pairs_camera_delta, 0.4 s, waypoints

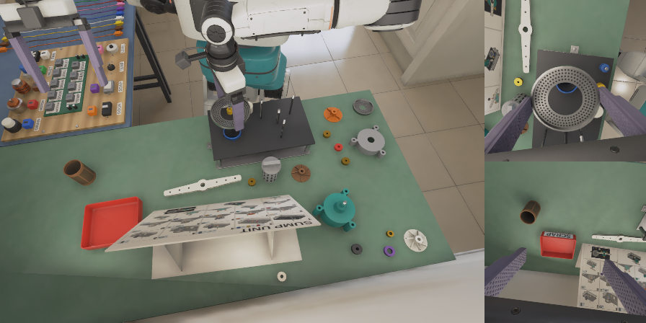R -399 -184 607, 8 82 57, 99 -12 2, 128. L -33 -143 705, 4 45 89, -41 -81 42, 110. Base. Camera 1572, -3 -44 -90

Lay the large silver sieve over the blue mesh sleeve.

R: position x=+1 y=+0 z=+0 rotation rx=+0.0 ry=+0.0 rz=-0.1 | L: position x=-1 y=+35 z=+73 rotation rx=+0.0 ry=-0.4 rz=+0.3 grip=-11 | base forward=+0 left=+0 turn_left=+0.0
